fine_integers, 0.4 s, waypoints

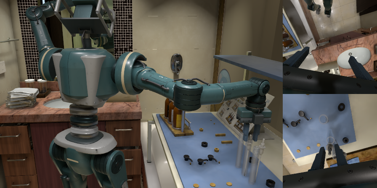R 120 -690 1042, 3 0 -100, 43 -90 1, 26. L 346 231 1414, 0 0 -100, 0 100 0, 110. Base. Camera -816 -667 1462, 87 41 -28, 43 -90 0
12044,-68961,104161,30621,6861,533,2649,34650,23094,141419,-23,31407,-3,11000,0,0,0

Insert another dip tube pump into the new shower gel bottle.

12044,-68961,103761,30618,6860,533,2649,34659,23088,141372,-24,31408,-3,11000,60,38,1
